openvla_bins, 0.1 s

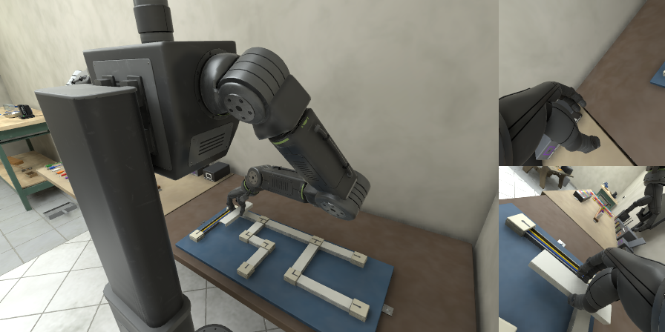R -46 165 926, 0 89 46, -78 -29 55, 24, tips 12 19 105, 20 56 106, 5 56 105, -8 34 48, -18 34 43. L -225 1 1082, 5 91 42, -78 30 -55, 50, tips 13 -8 104, 20 -70 105, 6 -70 105, -8 -34 55, -18 -33 50. Base. Camera 580, -5 -91 -42

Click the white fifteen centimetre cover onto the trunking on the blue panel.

114 131 128 130 124 130 28 128 128 128 128 128 128 128 128 128 128 128 128 128 128 128 128 128 128 128 128 128 160 128 128 128 128 128 128 128 128 128 128 128 128 128 128 128 128 128 128
